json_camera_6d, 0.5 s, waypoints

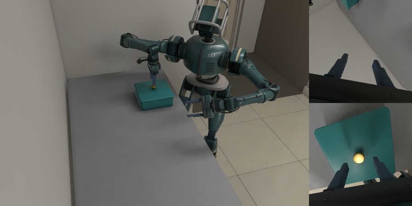R -8 -146 1831, 1 81 59, -22 -57 79, 60. L 179 31 1500, -93 12 34, 6 98 -20, 60. Base. Camera 1131, 0 -80 -60
{"right": {"position": [-0.008, -0.146, 1.831], "rotation": [-0.975, 0.135, -0.175, -0.221, -0.573, 0.789], "gripper": 0.060}, "left": {"position": [0.179, 0.031, 1.500], "rotation": [0.353, 0.165, 0.921, 0.058, 0.979, -0.197], "gripper": 0.060}, "base": [0.000, 0.000, 0.000]}

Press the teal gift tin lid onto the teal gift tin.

{"right": {"position": [-0.026, -0.202, 1.819], "rotation": [-0.969, 0.214, -0.127, -0.207, -0.410, 0.889], "gripper": 0.060}, "left": {"position": [0.178, 0.031, 1.500], "rotation": [0.357, 0.164, 0.919, 0.060, 0.978, -0.198], "gripper": 0.060}, "base": [0.000, 0.000, 0.000]}
